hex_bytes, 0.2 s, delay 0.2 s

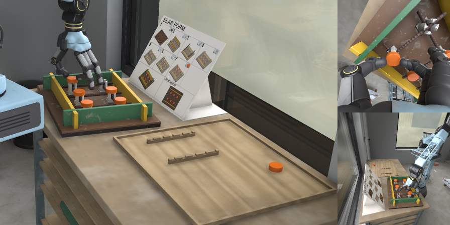R -305 677 1882, -1 100 -3, 92 0 -38, 31, tips 0 -29 159, 30 96 175, 0 25 161, -30 95 176. Camera 1556, 2 39 92, 100 -6 0

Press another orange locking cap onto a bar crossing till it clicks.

7FB806844800800800E5D800800800800800800800800800800800800
